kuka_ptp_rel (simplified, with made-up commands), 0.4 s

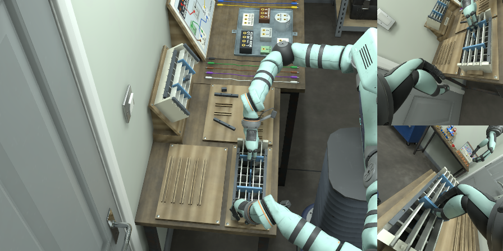R joints 81 39 -64 100 107 -68 1, 467 38 86, 0 1 -100, 1 100 1, 3, tips 13 31 104, 18 46 105, 4 46 105. L joints 32 95 -11 111 125 -70 6, 480 348 187, 0 0 -100, -77 64 0, 14, tips 13 -26 104, 18 -53 106, 3 -53 106. Torso joints 183. Base. Camera 462 1104 1523, 13 -63 -76, -99 -14 -6

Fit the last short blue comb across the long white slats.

R: GRIP(8.2)
R: SET_thumb({thumb_x 0.9, thumb_y -3.7, thumb_z 0.3})
R: SET_index({index_x 0.1, index_y 2.8, index_z 0.3})
R: SET_middle({middle_x 0.0, middle_y 2.7, middle_z -1.1})
